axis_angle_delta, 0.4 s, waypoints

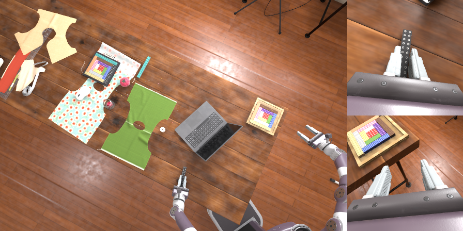R 476 -626 924, 83 2 -56, 3 -100 0, 62. L 646 187 878, 53 -56 -63, -72 -69 1, 20. Base. Camera 848 114 2226, 13 -8 -99, -55 -84 -1

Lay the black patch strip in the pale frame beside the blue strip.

right position: 0.0 0.0 0.0
left position: -2.7 2.7 4.9; rotation: -0.01 -0.06 1.00 7.0; gripper: 0.0
base: 0.0 0.0 0.0
